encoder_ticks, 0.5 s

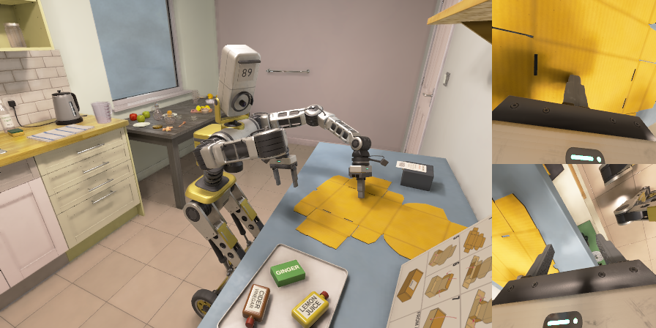R joints 112 15 -99 127 -86 84 38, 303 -22 889, 25 -7 -97, -92 29 -25, 80. L joints 104 16 -117 62 126 -56 16, 598 40 868, 17 -38 -91, -35 -89 30, 0. Torso joints 298. Base. Camera 584 -982 1434, -40 82 -42, 90 43 -2
3322,2215,925,3490,1064,3003,2481,80,3232,2228,721,2751,3476,1416,2231,0,298,0,0,2048

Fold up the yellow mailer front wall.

3324,2217,929,3488,1069,3005,2478,80,3288,2300,665,3007,3430,1489,2374,0,297,0,0,2048
